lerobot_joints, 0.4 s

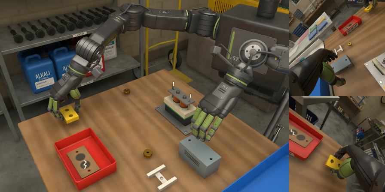R joints 102 42 -105 64 -103 58 -136, 672 -349 851, 1 1 -100, 96 -27 1, 37, tips 15 19 124, 24 71 126, 7 72 125, -10 41 58, -22 41 53. L joints 111 34 -96 109 76 -73 66, 490 62 915, -1 0 -100, -97 24 2, 78, tips 15 0 124, 21 -93 126, 4 -94 125, -12 -94 121, -28 -95 107. Torso joints 248. Base. Camera 1013 279 1416, -61 -52 -60, -65 76 0
{"right_j1.pos": 102.0, "right_j2.pos": 42.4, "right_j3.pos": -105.1, "right_j4.pos": 64.0, "right_j5.pos": -103.4, "right_j6.pos": 58.1, "right_j7.pos": -136.5, "right_grip.pos": 39, "right_thumb_x.pos": 15.2, "right_thumb_y.pos": 19.4, "right_thumb_z.pos": 124.4, "right_index_x.pos": 24.2, "right_index_y.pos": 71.4, "right_index_z.pos": 125.5, "right_middle_x.pos": 6.7, "right_middle_y.pos": 71.9, "right_middle_z.pos": 125.2, "right_ring_x.pos": -9.8, "right_ring_y.pos": 41.1, "right_ring_z.pos": 58.1, "right_little_x.pos": -21.6, "right_little_y.pos": 40.9, "right_little_z.pos": 52.6, "left_j1.pos": 111.3, "left_j2.pos": 33.6, "left_j3.pos": -95.8, "left_j4.pos": 109.1, "left_j5.pos": 76.1, "left_j6.pos": -73.3, "left_j7.pos": 65.8, "left_grip.pos": 82, "left_thumb_x.pos": 14.8, "left_thumb_y.pos": -0.1, "left_thumb_z.pos": 124.1, "left_index_x.pos": 21.2, "left_index_y.pos": -93.1, "left_index_z.pos": 125.5, "left_middle_x.pos": 4.2, "left_middle_y.pos": -93.9, "left_middle_z.pos": 125.5, "left_ring_x.pos": -12.3, "left_ring_y.pos": -93.7, "left_ring_z.pos": 121.4, "left_little_x.pos": -27.8, "left_little_y.pos": -94.8, "left_little_z.pos": 107.2, "t1.pos": 248.1, "forward.pos": 0.0, "left.pos": 0.0, "turn_left.pos": 0.0}

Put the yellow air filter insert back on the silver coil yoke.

{"right_j1.pos": 111.4, "right_j2.pos": 46.5, "right_j3.pos": -106.2, "right_j4.pos": 83.3, "right_j5.pos": -105.3, "right_j6.pos": 68.0, "right_j7.pos": -124.0, "right_grip.pos": 24, "right_thumb_x.pos": 16.2, "right_thumb_y.pos": 33.9, "right_thumb_z.pos": 121.8, "right_index_x.pos": 23.5, "right_index_y.pos": 64.2, "right_index_z.pos": 124.3, "right_middle_x.pos": 6.0, "right_middle_y.pos": 64.8, "right_middle_z.pos": 123.3, "right_ring_x.pos": -10.3, "right_ring_y.pos": 42.4, "right_ring_z.pos": 56.0, "right_little_x.pos": -21.4, "right_little_y.pos": 41.4, "right_little_z.pos": 51.6, "left_j1.pos": 106.4, "left_j2.pos": 32.2, "left_j3.pos": -98.2, "left_j4.pos": 103.1, "left_j5.pos": 71.1, "left_j6.pos": -68.6, "left_j7.pos": 63.3, "left_grip.pos": 82, "left_thumb_x.pos": 14.9, "left_thumb_y.pos": 0.7, "left_thumb_z.pos": 124.3, "left_index_x.pos": 21.2, "left_index_y.pos": -93.5, "left_index_z.pos": 125.5, "left_middle_x.pos": 4.3, "left_middle_y.pos": -93.9, "left_middle_z.pos": 125.5, "left_ring_x.pos": -12.3, "left_ring_y.pos": -94.2, "left_ring_z.pos": 121.2, "left_little_x.pos": -28.0, "left_little_y.pos": -95.0, "left_little_z.pos": 107.3, "t1.pos": 249.4, "forward.pos": 0.0, "left.pos": 0.1, "turn_left.pos": 0.0}
